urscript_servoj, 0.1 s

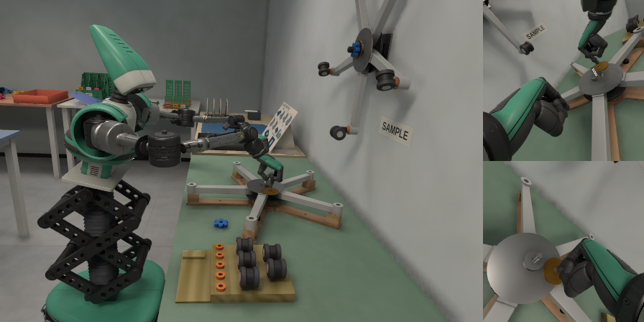R joints 103 41 -90 84 64 -63 48, 680 -178 111, 0 0 -100, 100 1 0, 0, tips 21 44 82, 17 48 124, 6 44 74, -10 40 66, -22 38 61. L joints 86 40 -70 88 79 -40 1, 664 42 144, 23 -29 -93, -68 64 -37, 0, tips 21 -44 80, 18 -48 125, 6 -44 74, -10 -40 66, -22 -39 60. Torso joints 171. Base. Camera 451 -1355 590, 9 95 -31, 100 -7 6
servoj([1.8035, 0.7228, -1.5728, 1.4583, 1.1127, -1.1079, 0.8335]) # right
rq_move(255) # right
set_thumb([0.021, 0.044, 0.082]) # right
set_index([0.017, 0.048, 0.124]) # right
set_middle([0.006, 0.044, 0.074]) # right
set_ring([-0.010, 0.040, 0.066]) # right
set_little([-0.022, 0.038, 0.061]) # right
servoj([1.5094, 0.6918, -1.2229, 1.5300, 1.3823, -0.7003, 0.0216]) # left
rq_move(255) # left
set_thumb([0.021, -0.044, 0.080]) # left
set_index([0.018, -0.048, 0.125]) # left
set_middle([0.006, -0.044, 0.074]) # left
set_ring([-0.010, -0.040, 0.066]) # left
set_little([-0.022, -0.039, 0.060]) # left
set_torso([0.171])
set_base([0.000, 0.000, 0.0000])

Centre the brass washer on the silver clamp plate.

servoj([1.7903, 0.7238, -1.5762, 1.4615, 1.1004, -1.0972, 0.8420]) # right
set_thumb([0.021, 0.044, 0.080]) # right
set_index([0.017, 0.047, 0.124]) # right
set_little([-0.022, 0.039, 0.060]) # right
set_thumb([0.021, -0.045, 0.080]) # left
set_middle([0.007, -0.044, 0.074]) # left
set_ring([-0.010, -0.040, 0.067]) # left
set_little([-0.022, -0.038, 0.060]) # left
